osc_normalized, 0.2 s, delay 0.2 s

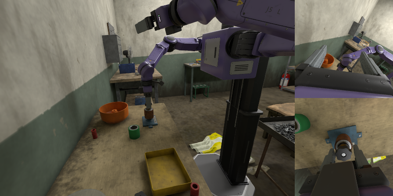R 517 82 917, 0 0 -100, 8 -100 0, 54. L 478 340 1317, 53 -84 -7, -82 -53 23, 94. Camera 494 865 1246, 3 -94 -34, -100 -1 -7

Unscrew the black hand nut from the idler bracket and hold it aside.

[-0.002, 0.001, 0.003, -0.001, 0.002, -0.640, -0.14, 0.000, 0.000, 0.000, 0.000, 0.000, 0.000, -1.00]
